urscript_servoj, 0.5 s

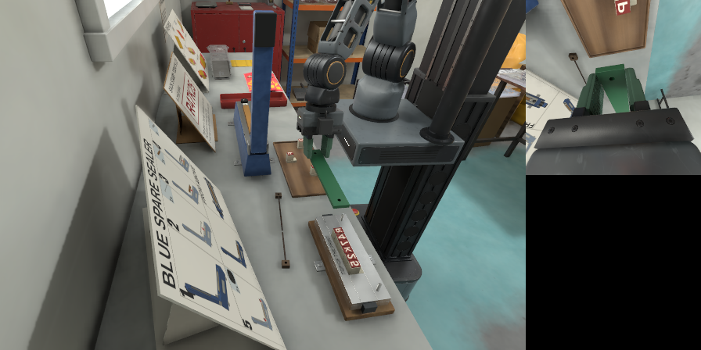R joints -41 15 130 18 29 -69, 314 256 120, 0 20 -98, -100 -7 -1, 34. Torso joints 483. Base. Camera 514 857 511, -9 -79 -61, -100 9 3
servoj([-0.7108, 0.2586, 2.2775, 0.3215, 0.5008, -1.2009])
rq_move(163)
set_torso([0.483])
set_base([0.000, 0.000, 0.0000])

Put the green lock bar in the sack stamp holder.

servoj([-0.9696, 0.4663, 1.9987, 0.2679, 0.5203, -0.8896])
rq_move(255)
